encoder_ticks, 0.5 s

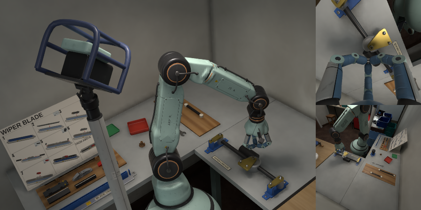R joints 101 10 121 15 52 -148, -76 -384 118, 1 -1 -100, 80 60 1, 8, tips 0 -12 131, 10 6 132, -10 5 132. Torso joints 148. Base. Camera -1026 301 1227, 77 -24 -59, -39 -91 -13
3201,2166,3421,2223,2640,367,8,0,-12,131,10,6,132,-10,5,132,148,0,0,2048

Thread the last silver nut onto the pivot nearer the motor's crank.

3358,2287,3347,2206,2619,189,0,0,-7,128,2,1,126,-1,0,125,148,0,0,2048
